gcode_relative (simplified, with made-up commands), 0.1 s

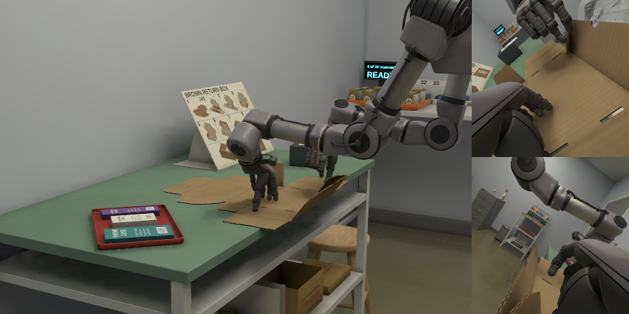R 394 -42 912, -5 48 -87, 3 88 48, 36, tips 15 11 115, 24 82 116, 5 43 74, -11 40 66, -27 38 60. L 510 104 865, 1 -3 -100, -3 100 -4, 96, tips 15 13 122, 26 -105 124, 5 -106 125, -16 -107 122, -40 -102 103. Base. Camera -279 1768 1379, 46 -87 -21, -88 -47 0

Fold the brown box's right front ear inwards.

T1 G91 G1 X-1.4 Y1.1 Z-0.4 A0.0 B0.0 C0.0 S36.3
T2 G91 G1 X0.0 Y0.0 Z0.0 A0.0 B0.0 C0.0 S88.5
